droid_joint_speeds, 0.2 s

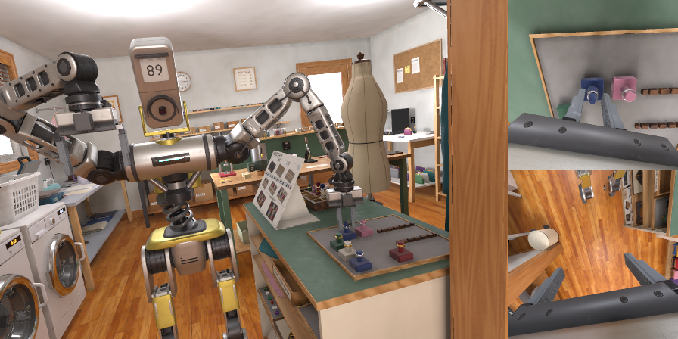R joints 138 35 -105 97 -50 100 -120, 378 -141 385, 0 0 -100, 0 100 0, 110. L joints -24 135 -48 110 -21 22 121, 230 535 58, 0 0 -100, 30 96 0, 30. Torso joints 475. Base. Camera 1098 59 447, -96 20 -17, 23 97 -12

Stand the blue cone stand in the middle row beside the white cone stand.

[0.00, -0.01, 0.00, 0.00, 0.00, 0.00, 0.00, 0.00, -0.11, -0.08, 0.06, -0.05, -0.01, -0.07, 0.01, 0.73, 0.000, 0.000, 0.000, 0.00]
